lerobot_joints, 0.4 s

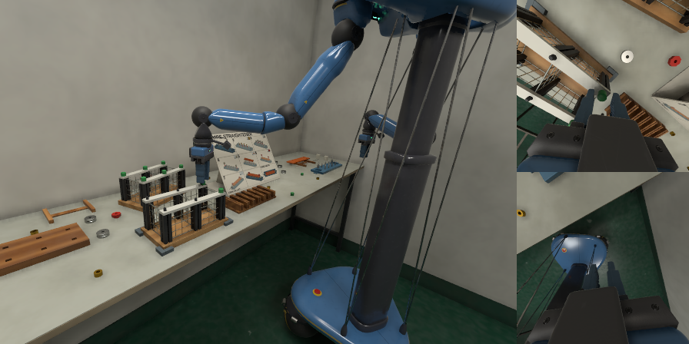R joints 0 -18 126 0 -107 -14, 318 -215 165, 1 0 -100, 25 -97 1, 19. L joints 87 29 65 0 -94 -27, 107 741 144, -1 0 -100, 87 -50 -1, 32. Torso joints 820. Base. Camera -738 840 439, 89 -34 -30, -33 -94 7
{"right_j1.pos": -0.3, "right_j2.pos": -18.0, "right_j3.pos": 125.6, "right_j4.pos": -0.2, "right_j5.pos": -107.1, "right_j6.pos": -14.4, "right_grip.pos": 20, "left_j1.pos": 86.9, "left_j2.pos": 28.5, "left_j3.pos": 65.3, "left_j4.pos": -0.4, "left_j5.pos": -93.7, "left_j6.pos": -26.9, "left_grip.pos": 34, "t1.pos": 819.9, "forward.pos": 0.0, "left.pos": 0.0, "turn_left.pos": 0.0}

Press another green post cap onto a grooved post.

{"right_j1.pos": -0.2, "right_j2.pos": -18.0, "right_j3.pos": 125.5, "right_j4.pos": -0.2, "right_j5.pos": -107.1, "right_j6.pos": -14.5, "right_grip.pos": 20, "left_j1.pos": 84.2, "left_j2.pos": 22.3, "left_j3.pos": 80.2, "left_j4.pos": -0.4, "left_j5.pos": -102.4, "left_j6.pos": -24.3, "left_grip.pos": 34, "t1.pos": 819.9, "forward.pos": 0.0, "left.pos": -0.1, "turn_left.pos": 0.0}
